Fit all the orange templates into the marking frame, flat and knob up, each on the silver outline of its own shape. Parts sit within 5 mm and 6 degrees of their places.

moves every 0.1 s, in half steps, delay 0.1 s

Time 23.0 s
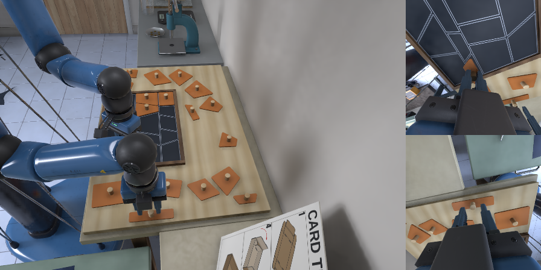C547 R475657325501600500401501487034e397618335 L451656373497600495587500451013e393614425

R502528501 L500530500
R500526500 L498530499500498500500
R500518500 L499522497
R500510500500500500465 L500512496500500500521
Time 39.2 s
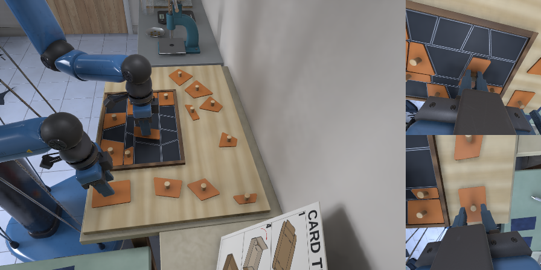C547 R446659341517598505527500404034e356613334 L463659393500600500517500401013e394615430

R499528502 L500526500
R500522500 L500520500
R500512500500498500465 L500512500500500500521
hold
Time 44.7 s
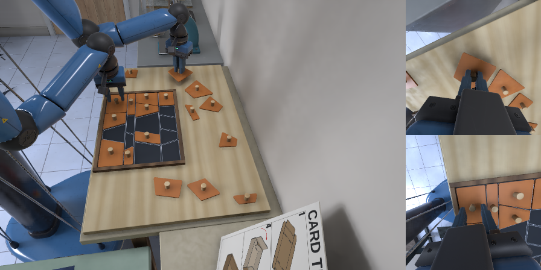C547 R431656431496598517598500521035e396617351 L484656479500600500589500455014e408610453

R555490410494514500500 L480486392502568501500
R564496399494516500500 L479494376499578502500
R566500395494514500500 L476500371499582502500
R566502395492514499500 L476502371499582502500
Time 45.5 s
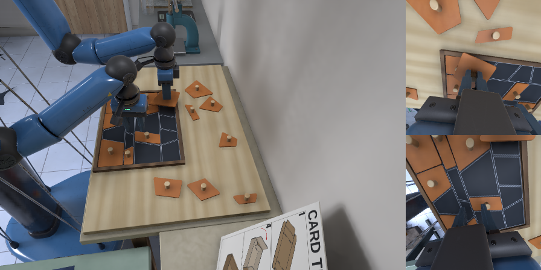C547 R458654388499600509600501499035e394618339 L474654427500600501494501400013e398615437

R568500394492516499500 L478502371497584501500
R568500394492516499500 L478500371497582501500
R564500399491514501500 L479500374498578499500
R560500404493514501500 L482500384498574499500
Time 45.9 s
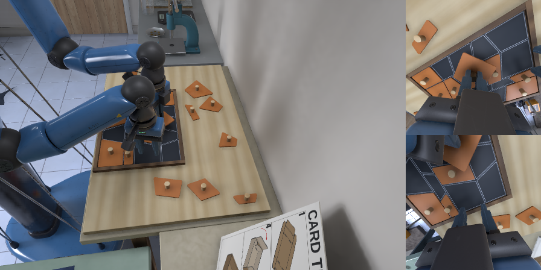C547 R472654365500600505599500487035e400618339 L469654399500600501437500423014e399613429

R551504420494512500500 L485502402499562502500
R542506437494510500500 L487504423499548502500
R528508460 L491508450498530499500
R516508478498502499500 L496508474498518499500
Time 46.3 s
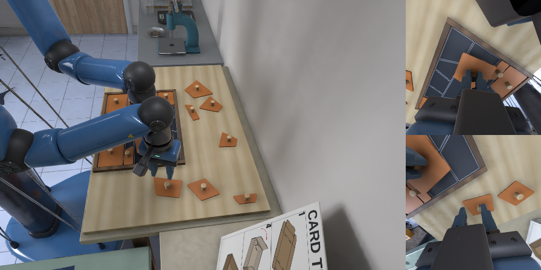C547 R483655349500600501598501479035e406616338 L466655379500600501410500456014e401611422

R506508492498502499500 L498504488
L499502497
hold
hold
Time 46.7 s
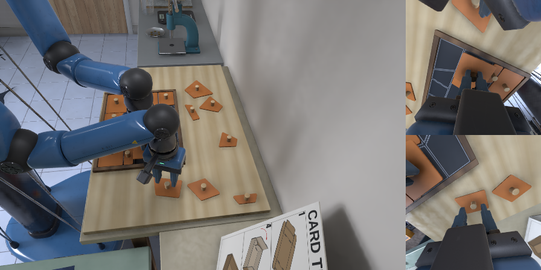C547 R484657347500600500598500478035e406616338 L465656377500600500408500461014e401611422

hold
R499512502 L500510500
R501524503 L499522502500502500500
R500530500 L499528502
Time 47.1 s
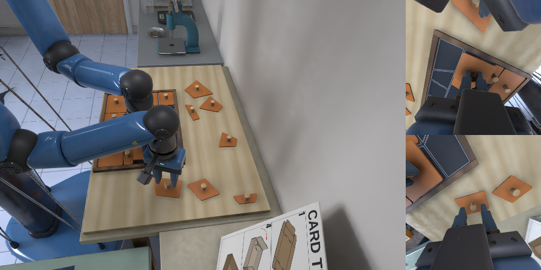C547 R484659347500600500598500478035e406617338 L466659377500600500408500461014e401611422

R500528500 L499528502
R500522500 L498520499
R500512500500500500465 L496510498500500500521
L498504499
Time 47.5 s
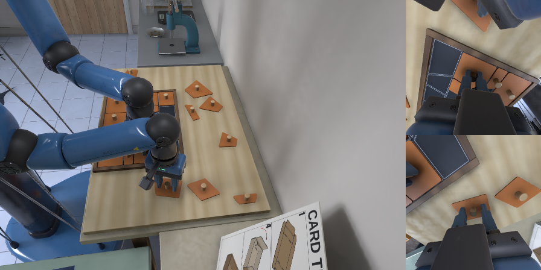C547 R484664347500600500598500478035e405617338 L465663377500600500408500461014e400612422

hold
hold
hold
hold
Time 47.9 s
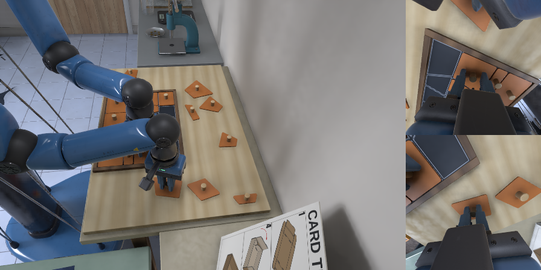C547 R484664347500600500598500478014e405617338 L465663377500600500408500462035e400612422

R500498500 L500498500
R500486500 L500490500
R499474502 L500480500
R498464506500504500500 L504472506
R500460511500512500500 L510468517500502500500
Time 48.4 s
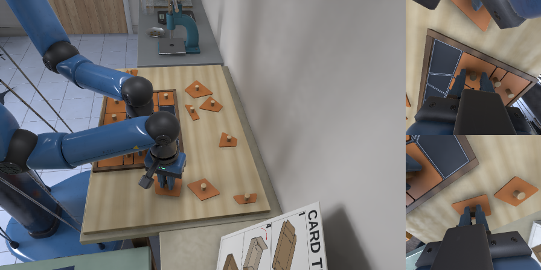C547 R484661347500600500598500478014e406617338 L465661377500600500408500462035e401611422

R500464526500530500500 L526472541500508500500
R497474542500550500500 L544480566500514500500
R498486556500564500500 L559488588500516500500
R500494563502572501500 L565496599500518500500
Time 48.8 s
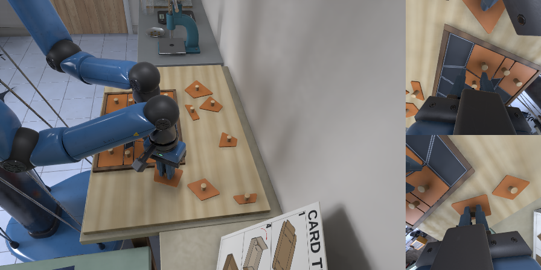C547 R484654356500600500584500446014e408616340 L474655390500600500405500470035e404611426

R498500566502576501500 L569500603500520500500
R497500564500576500500 L568500602500520500500
R498500562500574500500 L566498600501520498500
R497500558503570499500 L562500594501518498500
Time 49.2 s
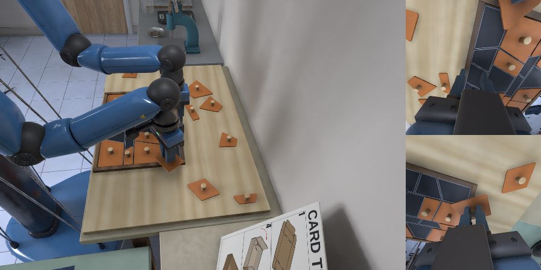C547 R483654368500600499547500412014e410615344 L488655410499600499402499483035e413608432

R497502549503560499500 L552502578501514498500
R499504539502546501500 L540504560501510498500
R500506526500530500500 L525506539503508499500
R499506513500518500500 L515508521
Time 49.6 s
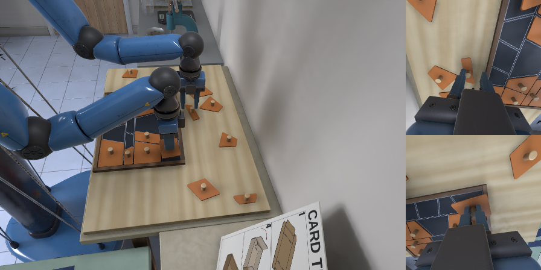C547 R483654378500600500509500400014e412614346 L498656426500600499400500493035e420605436

R498504504 L506506507500502500500
R497504501 L502502501
hold
R500500500
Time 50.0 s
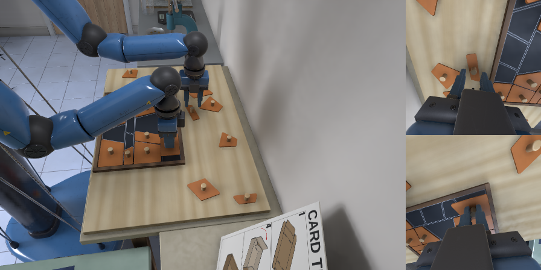C547 R483656379500600500503500400014e412614347 L499657428500600500400500494035e420604437

hold
hold
R500510500 L497510501
R500522500 L497522501
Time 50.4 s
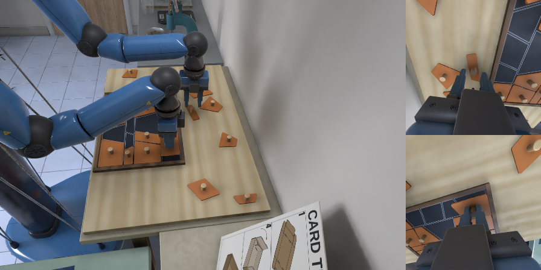C547 R483657379500600500504500400014e412614347 L499658428500600500400500494035e420605437

R500528500 L497530501
R500528500 L498528499
R501520498 L500520500
R502510496501500498521 L500512500500500500465
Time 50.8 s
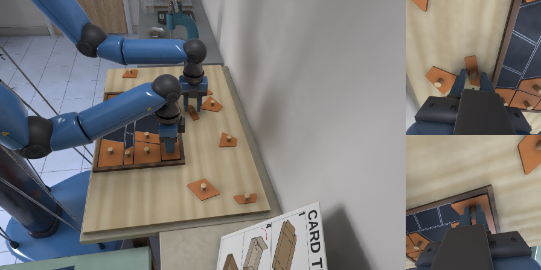C547 R483663379500600500504500400014e411615346 L499664428500600500400500494035e420605437

R502504496
R501500498500500500500
hold
R500500500
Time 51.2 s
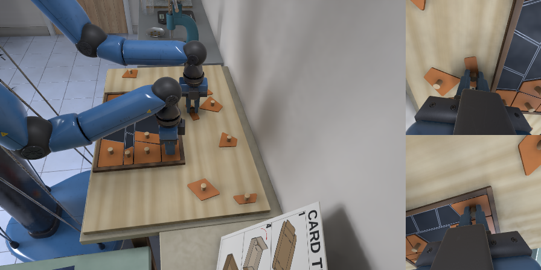C547 R483663379500600500503500400024e411615346 L499664428500600500400500494014e420605437

hold
R500498500 L500498500
R500490500 L500488500
R500480500 L498474499
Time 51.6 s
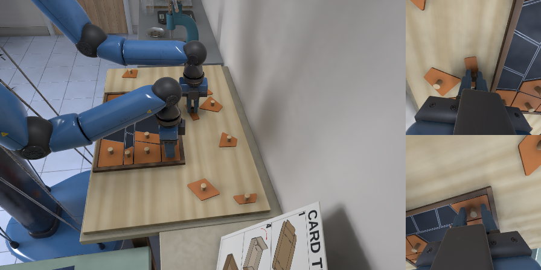C547 R484661379500600500504500400035e411615346 L499663428500600500400500494014e420605437

R501472498500498500500 L494462498500494500500
R505468493500496500500 L488460497500484500500
R514472482500492500500 L473466491500460500500
R521480470500486500500 L459474483500436500500
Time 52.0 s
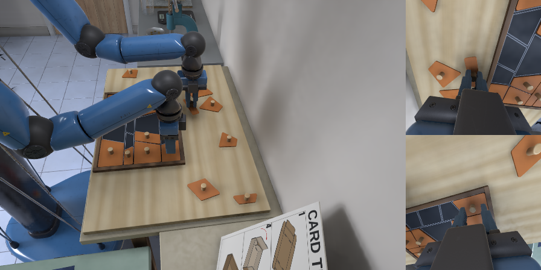C547 R486656376500600500508500400035e413614346 L495655426500600500404500473013e417606437

R530488460500482500500 L447486477500416500500
R534496456500480500500 L438496476500404500500
R535500454500480500500 L435500475499400502500
R537500455498480499500 L435500475499398502500
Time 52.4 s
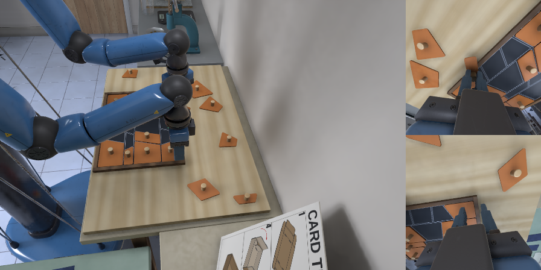C547 R493655366500600501523501403035e417613344 L482654421501600500446500416013e406612436

R537498455498480499500 L437500475500396500500
R537500455500478500500 L435500475500398500500
R537500455500478500500 L435502475499398502500
R535498454498480499500 L435502475499398502500
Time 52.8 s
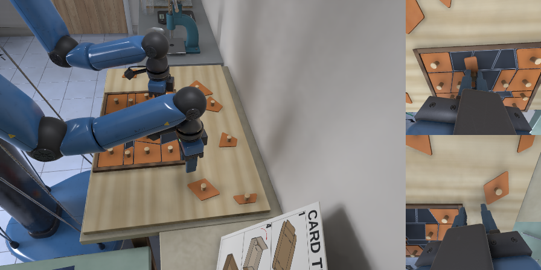C547 R500655358500600501537501407035e423611342 L469654416501600501511501401013e394615436

R534498456498480499500 L437500475498398499500
R532500461500482500500 L437500475498398499500
R527502468500484500500 L438500476500402500500
R520504474498488499500 L442500478500408500500
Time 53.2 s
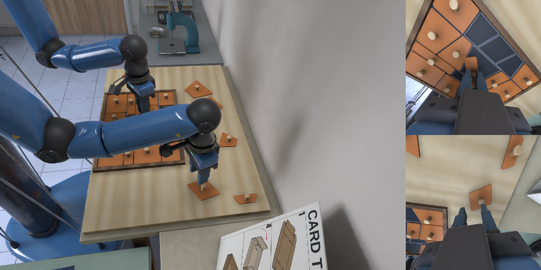C547 R508655348500600500551501414035e429609340 L454654410501600501582500442013e383618438

R514506482499492497500 L451504482498422499500
R508508490501496498500 L461506486497440501500
R502506496500498500500 L475506492499460502500
R501502498 L486508496500476500500
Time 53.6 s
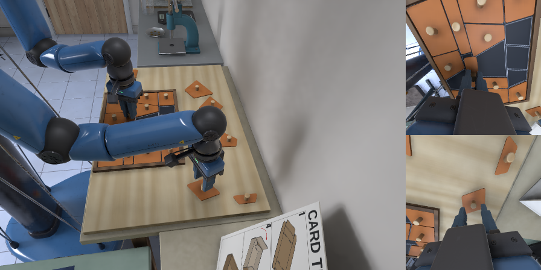C547 R509656346500600500553500415035e430608339 L447655408501600501597500477013e377618440

R500502500 L494506498
L498504499500498500500
hold
hold
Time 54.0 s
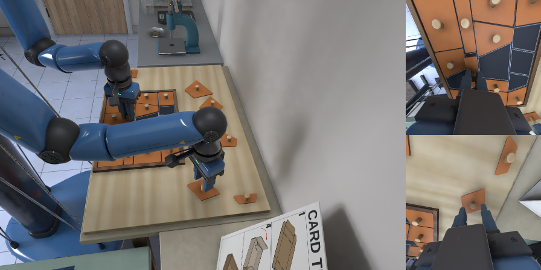C547 R509657346500600500553500415035e430608339 L446656407501600501598499481013e376618440

hold
R499510502 L500512500500502500500
R501524503 L500524500500504500500
R501530503 L499528502
R502528501 L499528502
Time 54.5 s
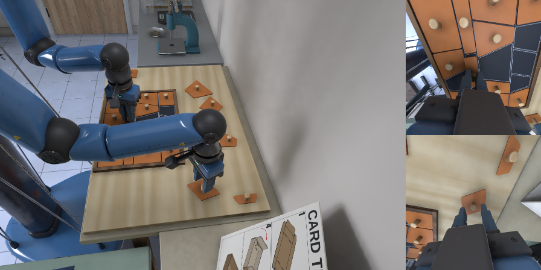C547 R509661347500600500553500415035e430608339 L446660408501600501598500480013e375618441

R500520500 L499520502
R500510500500500500465 L501510503500500500521
L499504502
R500500500
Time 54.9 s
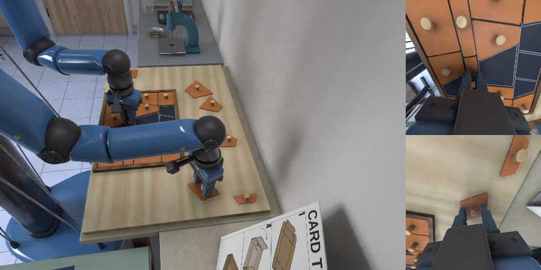C547 R509664347500600500553500415035e430608339 L446663408500600501598500480016e374618441

hold
hold
hold
hold
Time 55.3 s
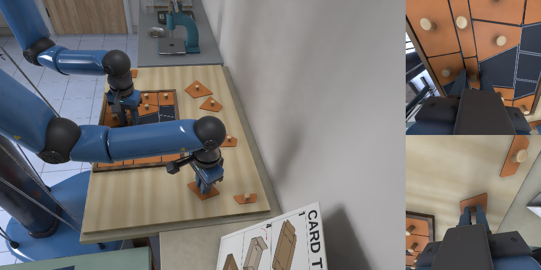C547 R509664347500600500553500415014e430608339 L446663408500600501598500480034e374618441

hold
R500498500 L500498500
R500486500 L500490500
R499474502 L501480503500502500500
R497464507500502500500 L499472508500506500500
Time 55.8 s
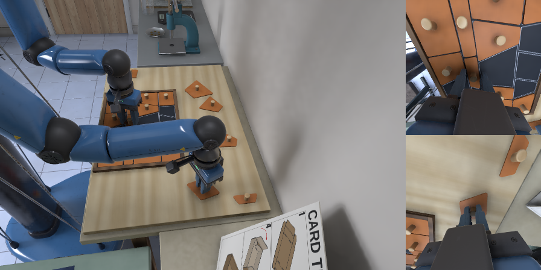C547 R509662347500600500553500415014e430608339 L446662408500600501598500479034e375618441

R490460518500504500500 L496468520500514500500
R478464541500510500500 L490472550500534500500
R465474568500518500500 L484480580500556500500
R460484585500522500500 L480490600500568500500
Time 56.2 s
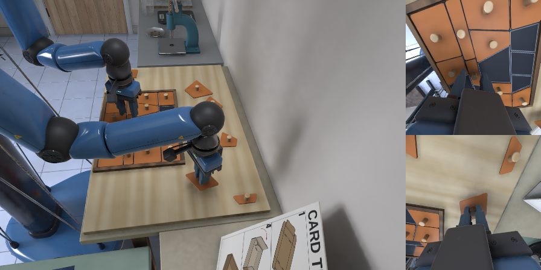C547 R506655353500600500548500412014e427609342 L445656416501600500592499461034e371618443

R455494592500524500500 L479496606500574500500
R454500593502524501500 L478500608502576501500
R456500590502524501500 L479502606502576501500
R457500586502522501500 L480502604502576501500
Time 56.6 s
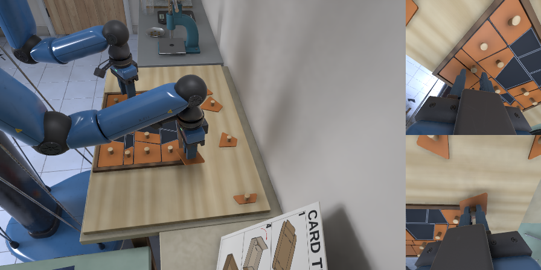C547 R495653376501600500529500404014e422611348 L440655442500600499552499414034e362618442

R456500588502522501500 L480500604503574499500
R456500590500522500500 L479500606503574499500
R455500592500524500500 L480500609504576502500
R456500590502524501500 L481500607504576502500
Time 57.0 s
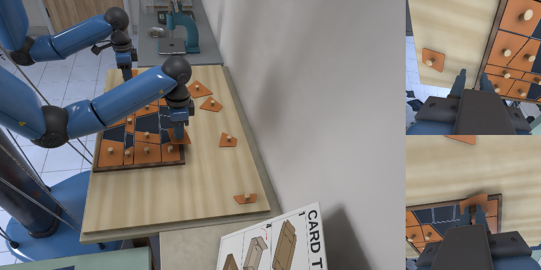C547 R487653393501600499515499401014e418611354 L436655462501600499504499400034e363618439

R462502580502520501500 L482502594502566501500
R468504565502516501500 L484506578502556501500
R478506543500512500500 L490508554502538501500
R487506525500508500500 L495508533502522501500
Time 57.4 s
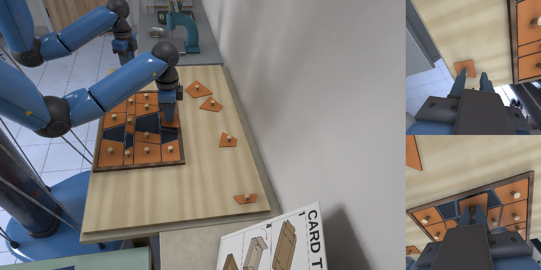C547 R479654409500600500500500400014e417610360 L432656481500600499459499409034e368618439

R495504511 L498506514502510501500
R498504504 L498504504
L500502500
hold
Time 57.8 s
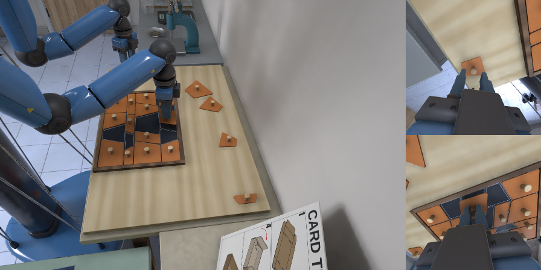C547 R478655411500600500498500400014e417610360 L432657484500600500453500412034e368618440

hold
R498512499 L500512500
R499524497 L500524500
R499530497500498500500 L498530499
